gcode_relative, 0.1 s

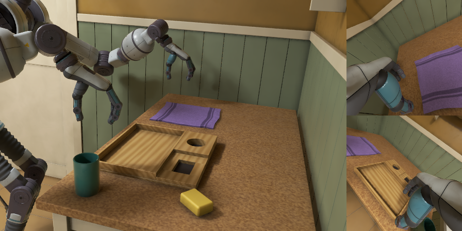R 470 -529 1012, 0 0 -100, 100 -9 0, 75, tips 21 10 153, 30 106 155, 6 106 154. L 822 122 993, 0 0 -100, -100 9 0, 76, tips 22 -10 153, 30 -106 155, 6 -105 154. Base. Camera 565 -1502 1362, 14 93 -33, 99 -13 6

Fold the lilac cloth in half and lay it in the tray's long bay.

T1 G91 G1 X13.9 Y18.1 Z-0.6 A0.1 B-0.1 C-0.4 S67.4
T1 M100 (thumb) 0.0 -4.3 0.0
T1 M100 (index) 0.0 5.9 0.0
T1 M100 (middle) 0.0 6.5 0.0
T2 G91 G1 X2.3 Y-2.4 Z-2.0 A-0.4 B0.0 C-1.2 S67.2
T2 M100 (thumb) 0.0 5.7 0.0
T2 M100 (index) 0.0 -6.9 0.0
T2 M100 (middle) 0.0 -6.5 0.0
